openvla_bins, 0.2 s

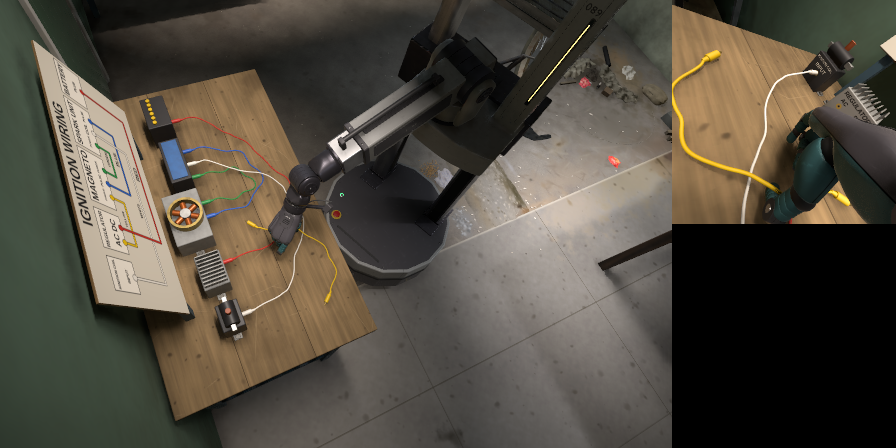R -141 52 1260, -7 36 93, -50 79 -35, 37, tips 14 8 111, 15 83 112, 6 36 87, -8 32 78, -18 32 71. Base. Camera 2019, 14 -40 -91

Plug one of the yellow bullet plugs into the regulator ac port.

129 126 124 128 128 128 133 129 129 132 128 129 132 128 128 128 128 128 128 128 128 128 128 128 128
